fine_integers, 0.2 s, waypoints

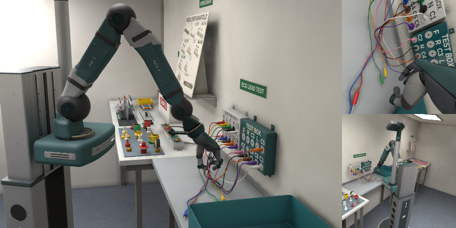R 537 45 119, 15 -41 -90, 73 66 -18, 12, tips 18 28 106, 17 66 108, 7 44 74. Base. Camera 652 -1091 575, -21 95 -22, 98 22 0
53733,4477,11891,10818,25761,-4744,1173,1750,2831,10619,1735,6602,10798,652,4407,7370,0,0,0

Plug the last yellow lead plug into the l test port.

53371,4306,9236,12830,25217,-3648,1186,1770,2787,10700,1723,6564,10809,651,4430,7386,-8,4,2
